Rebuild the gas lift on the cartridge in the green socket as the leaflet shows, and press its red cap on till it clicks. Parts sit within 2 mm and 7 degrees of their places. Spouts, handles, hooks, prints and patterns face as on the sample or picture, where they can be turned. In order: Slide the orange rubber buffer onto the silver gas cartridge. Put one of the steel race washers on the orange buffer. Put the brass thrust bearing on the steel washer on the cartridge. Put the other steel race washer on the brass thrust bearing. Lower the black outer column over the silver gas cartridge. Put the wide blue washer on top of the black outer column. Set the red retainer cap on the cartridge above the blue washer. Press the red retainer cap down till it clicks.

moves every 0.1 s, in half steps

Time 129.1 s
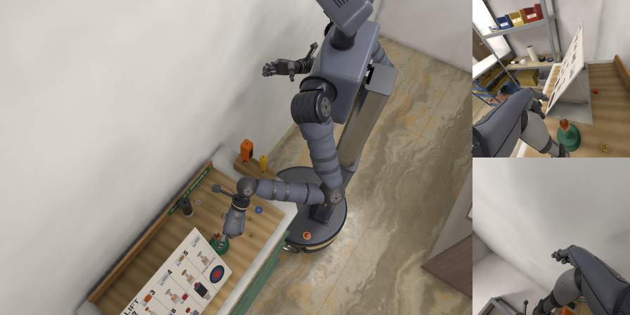C559 R539780516466472410409485539096t515488623i521606624m504606625r487607622l472604602e654794530 L481826363463593503507500600072t515512623i515394623m506456574r490460566l478461560e580797389

Le505438420
Le499434422
Le492430425
Le487428432
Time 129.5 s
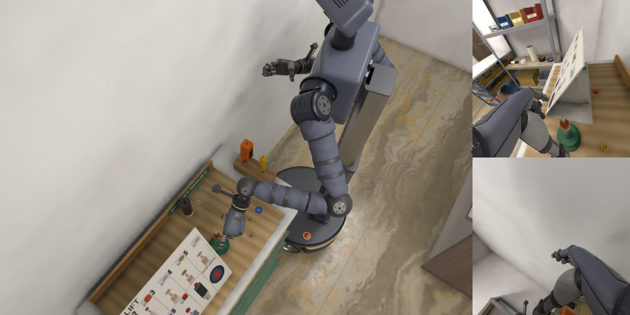C559 R539780516466472410409485539096t515488623i521606624m504606625r487607622l472604602e654794530 L481826363463593503507500600072t515512623i515394623m506456574r490460566l478461560e580783372

Le487448453
hold
hold
hold
hold
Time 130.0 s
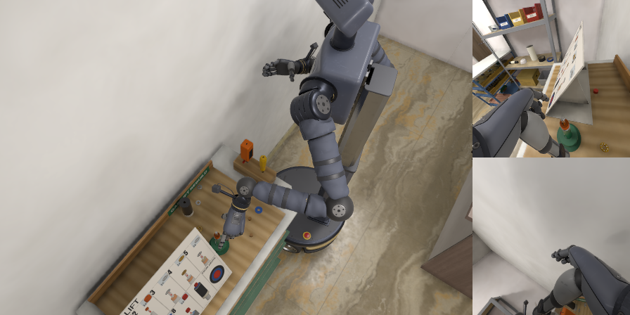C559 R539780516466472410409485539096t515488623i521606624m504606625r487607622l472604602e654794530 L481826363463593503507500600072t515512623i515394623m506456574r490460566l478461560e579777367

hold
L494492508t500490502i500512502
L486484523t500484501i500519497
L472494547t500484498i500516495e459516500
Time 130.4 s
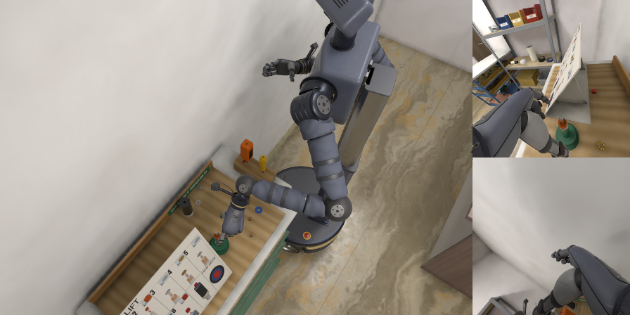C559 R539780516466472410409485539096t515488623i521606624m504606625r487607622l472604602e654794530 L479824365463593503507500600057t515503624i515407625m506456574r490460566l478461560e577777366

L459512568501500503500t500488493i500514485e441530508
L450528579500498504500t501488485i501511486e432542520
L448538585500498506500t501491485i501510490e429550531
L447544587500498506500t501489490i501503497e433554542
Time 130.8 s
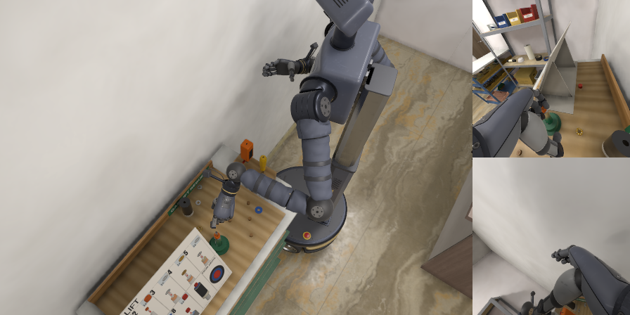C559 R539780516466472410409485539096t515488623i521606624m504606625r487607622l472604602e654794529 L469829382460592502506500600031t516486611i516424608m506456574r490460566l478461560e563786370

L452548586501498507500t500496496i501504500e442554552
L455554583501498509500t500497499e451552558
L457562580501500509500t500499499i500502499
L460572572501500509500t501492498i501507497m500500498r500500498l501499498
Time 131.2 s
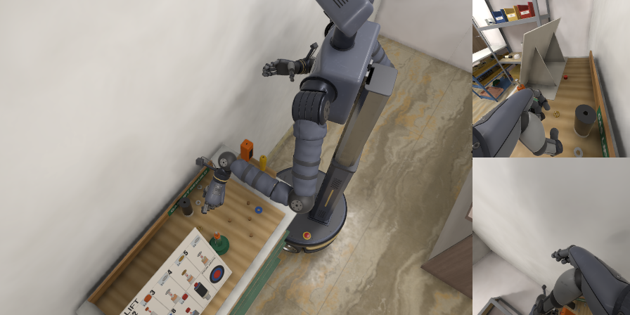C559 R539780516466472410409485539096t515488623i521606624m504606625r487607622l472604602e654794529 L460840398455589502505501600024t516481607i517428608m506456574r490460566l478461560e551798383

L466580562501498507500t500499499i500502499m500501500r500500501l501500500
L477588547502498505500t500494499i501506499m500500498r500500499l500500499e480530554
L485588533t500502501i499496502m500500501r500500501l500500501e483520543
L491570516
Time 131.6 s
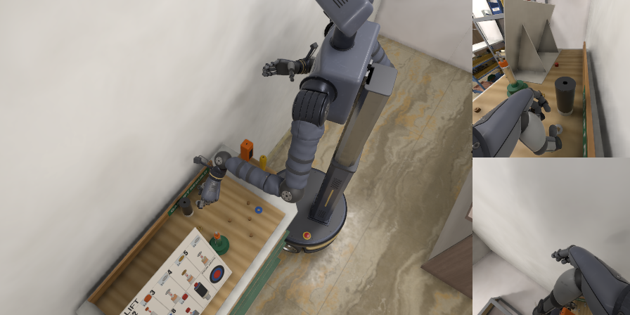C559 R539780516466472410409486539096t515488623i521606624m504606625r487607622l472604602e654794530 L453860411451587502504500600016t517475606i517432607m506456573r490460565l479461559e546805396

L498548504
L503524499
hold
hold
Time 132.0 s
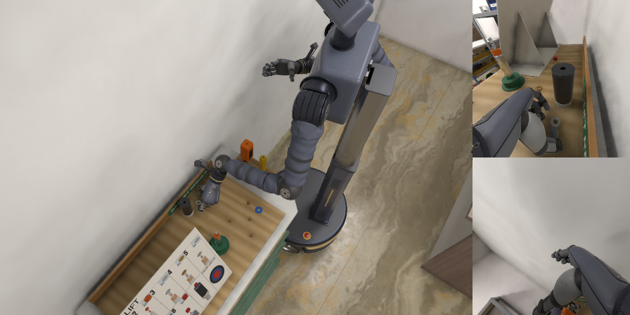C559 R539780516466472410409485539096t515488623i521606624m504606625r487607622l472604602e654794530 L452866411451587502504500600021t517478606i517428608m506456574r490460566l479461560e545806399

hold
hold
L496512498
L494522500
L495526502
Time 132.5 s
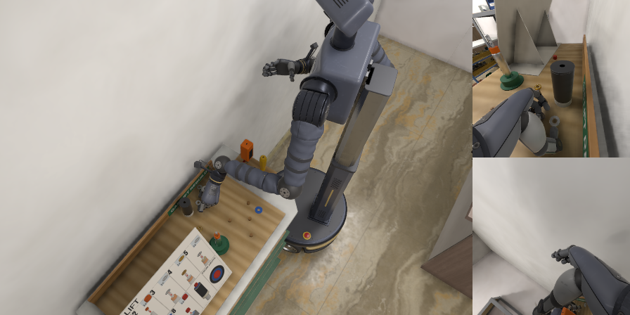C559 R539780516466472410409485539096t515488623i521606624m504606625r487607622l472604602e654794530 L452869411451587502504500600021t517478606i517428608m506456574r490460566l479461560e545806400

L497522501499500502500t500496500i500505500
L500514500t501495500i501505500
Li500505500
Li501505500
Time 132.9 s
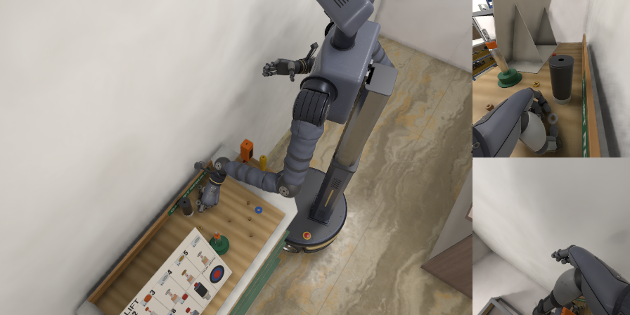C559 R540780516466472410409485539096t515488623i521606624m504606625r487607622l472604602e654794529 L451871412450587502504500600016t518475606i517432608m506456574r490460566l479461560e544807401

Li500505500
Lt499498500
Lt499497500i500505500
L500506500t499496500
